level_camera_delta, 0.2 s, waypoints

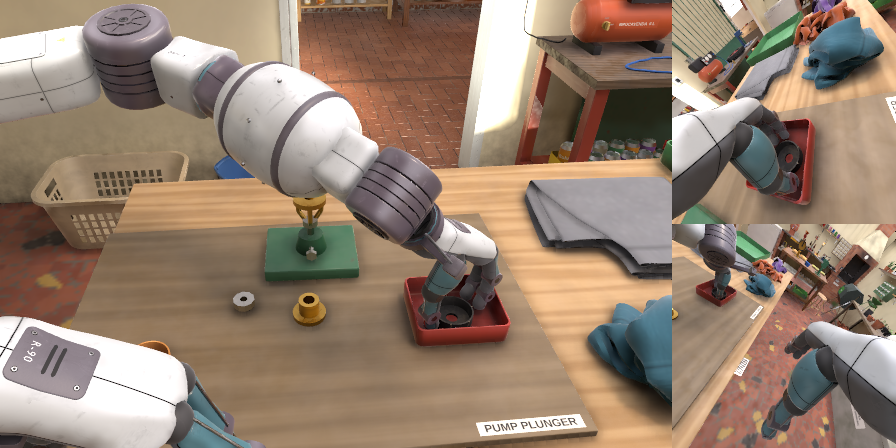R -134 365 196, 0 100 0, 100 0 3, 119, tips 21 -14 152, 30 130 154, 6 130 155. L 167 540 550, 0 100 1, -80 0 -60, 64, tips 21 -15 153, 34 -100 155, 9 -100 154. Camera 581, 0 58 81, 100 0 0

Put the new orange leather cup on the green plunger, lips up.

R500500500 L497471500500500500503t500502500i500498500m500498500
